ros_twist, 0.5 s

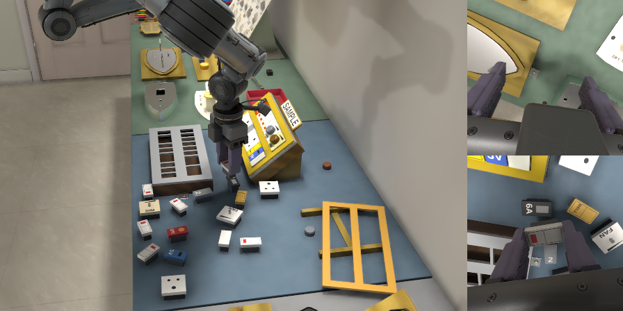R 308 -301 85, 0 0 -100, 31 -95 0, 43. L 292 356 151, 10 14 -99, 14 -98 -12, 94. Base. Camera 79 -1340 789, 19 82 -54, 97 -23 0

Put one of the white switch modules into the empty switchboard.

right_twist: {linear: {x: -0.083, y: 0.159, z: 0.005}, angular: {x: 0.01, y: 0.00, z: 1.53}}
right_gripper: {position: 0.031}
left_twist: {linear: {x: 0.000, y: 0.000, z: 0.000}, angular: {x: 0.00, y: 0.00, z: 0.00}}
left_gripper: {position: 0.094}
cmd_vel: {linear: {x: 0.000, y: 0.000}, angular: {z: 0.000}}
